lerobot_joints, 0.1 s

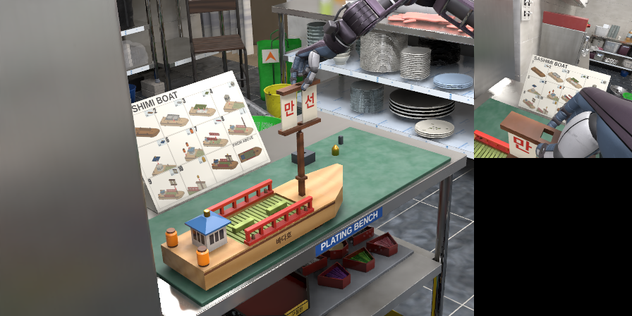R joints 122 12 -106 96 75 -64 123, 549 100 1183, 19 47 -86, 93 -37 0, 11, tips 13 22 105, 13 54 106, 6 37 56, -8 35 49, -18 34 45. Torso joints 694. Base. Camera -49 1428 1673, 46 -78 -42, -88 -48 -7
{"j1.pos": 122.5, "j2.pos": 12.2, "j3.pos": -106.3, "j4.pos": 95.7, "j5.pos": 74.7, "j6.pos": -64.3, "j7.pos": 123.4, "grip.pos": 14, "thumb_x.pos": 12.6, "thumb_y.pos": 22.1, "thumb_z.pos": 104.6, "index_x.pos": 12.5, "index_y.pos": 54.2, "index_z.pos": 105.8, "middle_x.pos": 5.9, "middle_y.pos": 36.9, "middle_z.pos": 55.5, "ring_x.pos": -8.3, "ring_y.pos": 35.2, "ring_z.pos": 49.1, "little_x.pos": -18.0, "little_y.pos": 34.0, "little_z.pos": 44.8, "t1.pos": 694.0, "forward.pos": 0.0, "left.pos": 0.0, "turn_left.pos": 0.0}

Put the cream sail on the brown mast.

{"j1.pos": 121.8, "j2.pos": 12.2, "j3.pos": -106.6, "j4.pos": 96.2, "j5.pos": 73.8, "j6.pos": -64.1, "j7.pos": 124.3, "grip.pos": 0, "thumb_x.pos": 13.6, "thumb_y.pos": 31.3, "thumb_z.pos": 102.8, "index_x.pos": 14.5, "index_y.pos": 45.4, "index_z.pos": 103.7, "middle_x.pos": 5.8, "middle_y.pos": 36.9, "middle_z.pos": 55.4, "ring_x.pos": -8.4, "ring_y.pos": 34.6, "ring_z.pos": 49.8, "little_x.pos": -17.0, "little_y.pos": 34.3, "little_z.pos": 45.2, "t1.pos": 694.0, "forward.pos": 0.0, "left.pos": 0.0, "turn_left.pos": 0.0}
